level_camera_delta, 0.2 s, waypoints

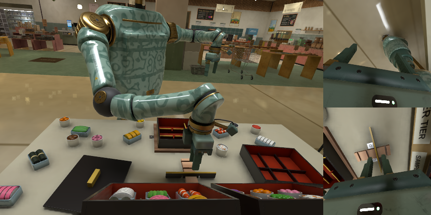R 127 374 418, 1 100 0, 6 0 -100, 26. L 320 238 1072, -1 100 0, -62 0 -78, 110. Base. Camera 447, 3 42 91, 100 -7 0

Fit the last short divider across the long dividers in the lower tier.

R500520500500500500500 L500500499500500499500 B500500500
